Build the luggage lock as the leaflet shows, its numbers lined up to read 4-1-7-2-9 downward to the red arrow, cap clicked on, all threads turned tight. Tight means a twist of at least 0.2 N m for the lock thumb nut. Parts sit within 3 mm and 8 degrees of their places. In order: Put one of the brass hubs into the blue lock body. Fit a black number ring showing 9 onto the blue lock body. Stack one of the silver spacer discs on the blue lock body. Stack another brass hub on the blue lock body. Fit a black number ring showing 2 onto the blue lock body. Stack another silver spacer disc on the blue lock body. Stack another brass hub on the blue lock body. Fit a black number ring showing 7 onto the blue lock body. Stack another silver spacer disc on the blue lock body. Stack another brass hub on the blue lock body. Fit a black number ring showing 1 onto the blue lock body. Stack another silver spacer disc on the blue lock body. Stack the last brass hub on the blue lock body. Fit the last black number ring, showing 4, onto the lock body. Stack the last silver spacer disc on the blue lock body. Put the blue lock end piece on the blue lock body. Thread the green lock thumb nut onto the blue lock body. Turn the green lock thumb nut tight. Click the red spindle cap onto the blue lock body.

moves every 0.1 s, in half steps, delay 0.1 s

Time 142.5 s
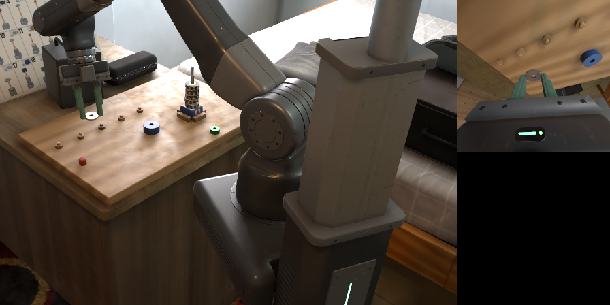C534 R426672548518591462589501545032e458558517

R587454555
R587452553
R587454553
R587454553
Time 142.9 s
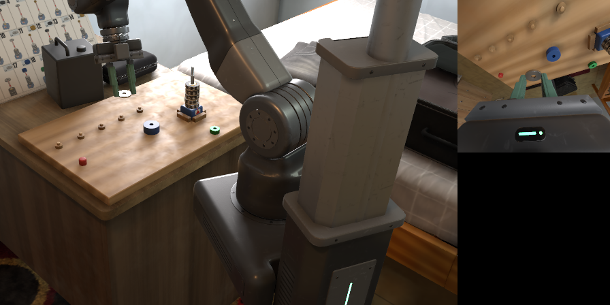C534 R445662559518591462589501545032e470550522

R587454553
R587456553
R589464554
R590474556
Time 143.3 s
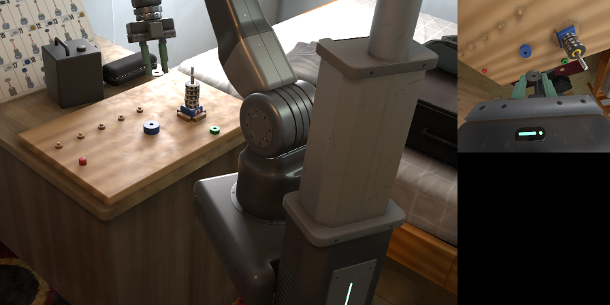C534 R466652572518591462589501545032e485544527

R587486555
R575496545
R554500532
R530502516
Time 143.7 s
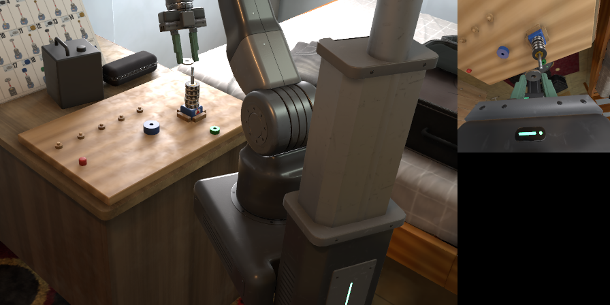C534 R481650581519591462589500545032e491544531

R510502504
R502502499
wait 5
R498500496
hold
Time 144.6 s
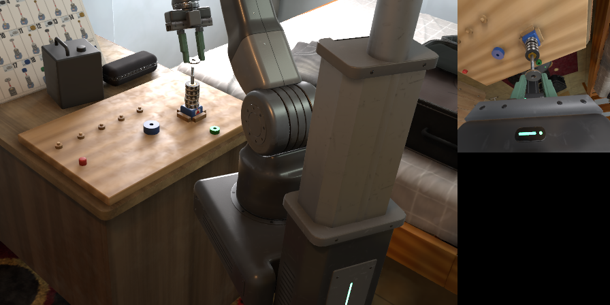C534 R483650583519591462589500545032e493544532

hold
hold
R499514498
R499526498
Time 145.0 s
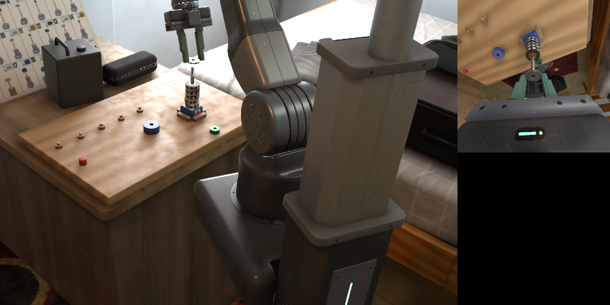C534 R483650583519591462589500545032e493544532

R501532497
R501532497
R499544498
R499554498
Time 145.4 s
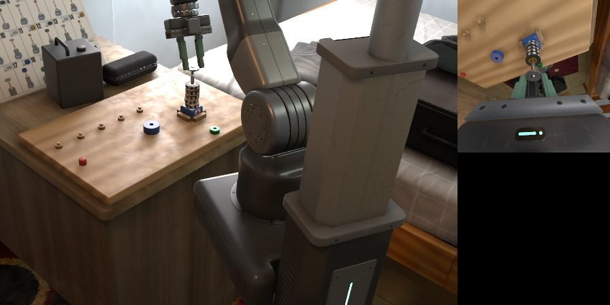C534 R483656583519591462589500545032e492547535

R499546498
R501530497
R501514497
hold
